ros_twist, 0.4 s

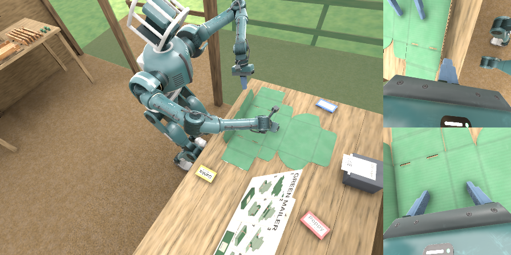R 594 15 818, 1 61 -80, 100 -2 0, 89. L 404 149 902, 29 -32 -90, -95 1 -31, 0. Base. Camera 707 -668 1744, -41 43 -80, 84 51 -16

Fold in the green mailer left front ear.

right_twist: {linear: {x: 0.000, y: 0.000, z: 0.000}, angular: {x: 0.00, y: 0.00, z: 0.00}}
right_gripper: {position: 0.090}
left_twist: {linear: {x: -0.055, y: 0.102, z: -0.054}, angular: {x: -0.15, y: -0.30, z: -0.06}}
left_gripper: {position: 0.000}
cmd_vel: {linear: {x: 0.000, y: 0.000}, angular: {z: 0.000}}
